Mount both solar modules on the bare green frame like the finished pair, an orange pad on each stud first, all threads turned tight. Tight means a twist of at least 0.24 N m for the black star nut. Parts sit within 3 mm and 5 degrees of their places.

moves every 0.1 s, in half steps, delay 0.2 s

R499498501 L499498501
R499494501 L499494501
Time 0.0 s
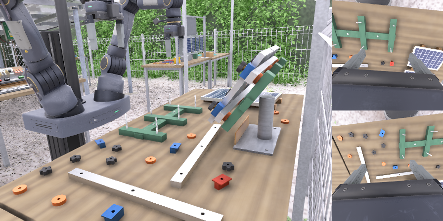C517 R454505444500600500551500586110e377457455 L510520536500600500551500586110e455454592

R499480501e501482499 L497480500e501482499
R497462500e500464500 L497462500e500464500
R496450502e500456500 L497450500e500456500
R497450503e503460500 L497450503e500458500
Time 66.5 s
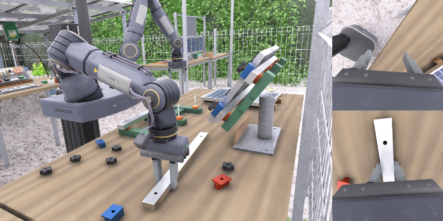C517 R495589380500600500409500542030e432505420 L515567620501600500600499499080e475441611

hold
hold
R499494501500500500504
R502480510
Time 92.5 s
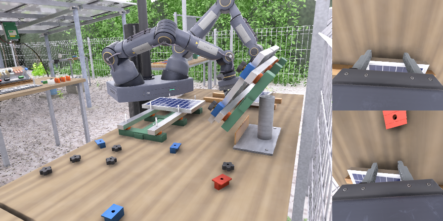C517 R580584538520597484421525555051e500495530 L621583591501600501581500442080e584459612

R483498536 L462502506
R494502530 L473506497
L481504491
L484500488497500503500
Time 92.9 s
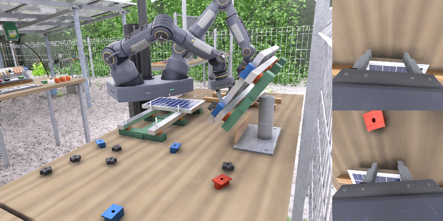C517 R573584542520597484421525556051e497490529 L614583596501600501581500441080e581456615

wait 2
R505498515 L488498492
R502498510 L493498496
R500498506 L497498500
R497498500501502499500 L499498504
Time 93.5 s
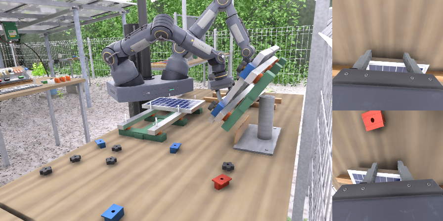C517 R573585543520597484421526555050e496489529 L614584596501600501581499441080e581456615

R493498493 L503498508
R491496489 L506496511
R495482493501500501500 L503486506
R503468494505500507530 L503472500
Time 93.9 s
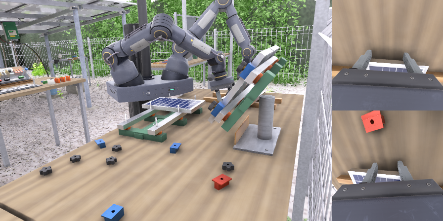C517 R572585542521597485421526556050e496489528 L615584597500600500581500441080e582456616

R516456485514500518500 L512460492
R529456477520500526500 L519456485
R526474480520500526500 L519474485
R518494489515500519500 L512494489
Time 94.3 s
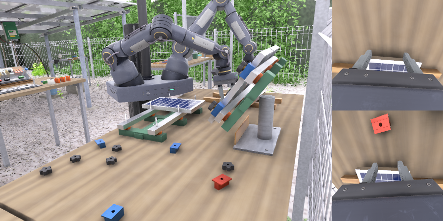C517 R574579540515598489420518557050e495490527 L616579597500600500581500441080e579454618

R508502494 L505502494
R499502499501500501500
R497500500 L496500502
hold
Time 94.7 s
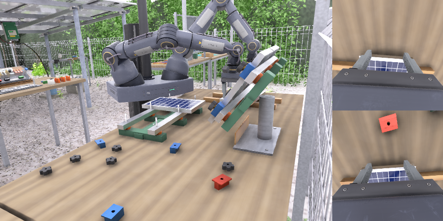C517 R578576537500600501419500558080e502499532 L620576594500600500581500442080e579454617

hold
L499498501
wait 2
R497510500 L499510499
R497522500497500500500 L497520497
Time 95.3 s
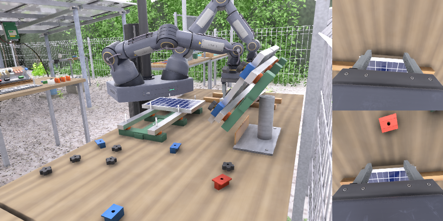C517 R578576537500600501419500558080e502499532 L620576595500600500581500441080e579454617

R499528499 L499526499
R497524500 L497526500
R497520500 L499520501
R497512503 L497512500
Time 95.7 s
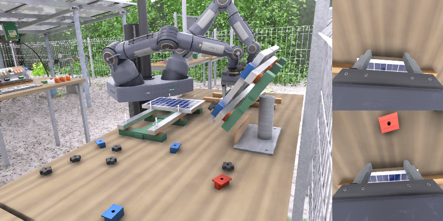C517 R579580537500600499419500558080e503501532 L620580594500600500581500441080e582456616

R500504506 L494504497
R503500508 L491498492
R505498512 L490498491
R505498512 L490498491
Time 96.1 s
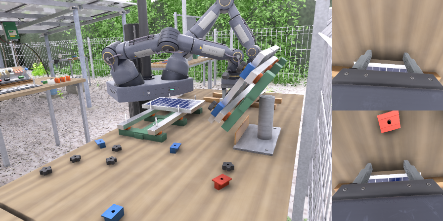C517 R579584537500600499419500558080e503503532 L620584594500600500581500441080e584458615

R506498511 L488498489
R508496515501500499500 L486496485
R508486518 L486486485
R507472519 L486472485499502501500
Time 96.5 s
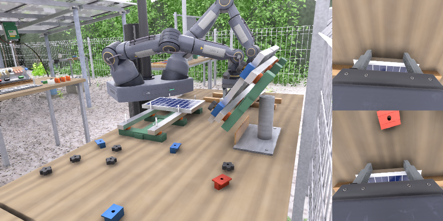C517 R580584538499600499419500558080e504504534 L619584593501600501581500442080e583458614

R507450519 L486454485
R505434521e497474506 L485438487
R500420518503502497500e492468500 L482424481497504503500
R489418512504506496500 L476422473497506503500
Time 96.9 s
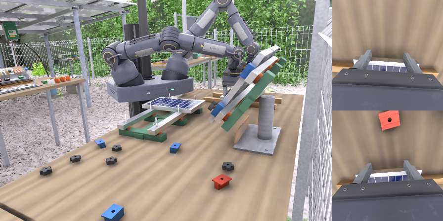C517 R580579537499600498419500558080e504501535 L619579593501600502581500442080e580455615

R465440503504512496500 L462442452497514503500
R437462495504520498500 L448466435497522503500
R424480491506524497500 L439484424497524503500
R422488491504526496500 L436494421497526503500
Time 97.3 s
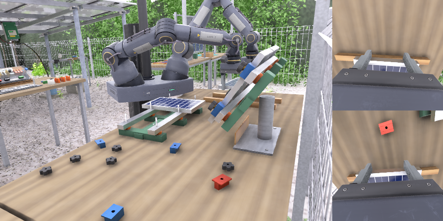C517 R577566537499600498420501560080e498492530 L618565590501600502580500440080e571448618

R422492491503526497500 L432498420496526502500
R424492491503524497500e436468464 L432498420496526502500
R427492491506526497500e435472468 L431496419497526503500
R427492491506526497500e436470475 L429496417497526503500
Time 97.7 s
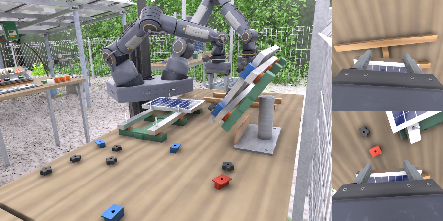C517 R556563530499600497434501575080e483480520 L607563575502600502566500425080e570447615

R427492491504526496500 L426498417496526504500
R430492491504526496500 L424498418496526504500
R431492489504526496500 L422498416497526503500
R436492488504526496500 L422496419496526502500
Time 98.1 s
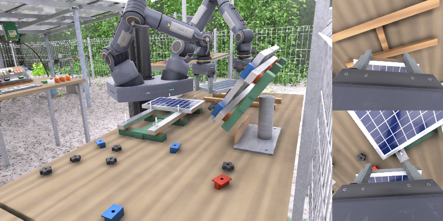C517 R540563525498600498447501585080e468473513 L597563561502600502554501416080e570448608

R436492488503526494500 L419496419496526504500
R438492488503526494500 L418496421496526504500
R438492488501526496500e441482500 L417498419497526503500
R440492486501526496500 L415498418497526503500
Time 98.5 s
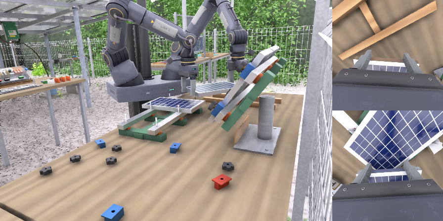C517 R520563520498600499466501594080e453466512 L584563543502600502535501406080e570450598

R443494486503526494500 L414496419496526504500
R444494484503526494500 L412496421496526504500
R445492483501526496500 L410496421496526504500
R448492483501526496500 L410498424497526506500
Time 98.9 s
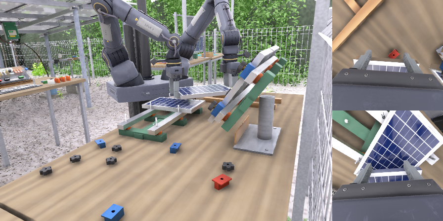C517 R504563515498600499483501599080e440461513 L570563527502600502517501401080e569454586

R448494483501526493500 L407498424497526506500
R449494481501526493500 L407496424499526504500
R451492480500526494500 L406496426499526504500
R452492478500526494500 L403498426497526506500
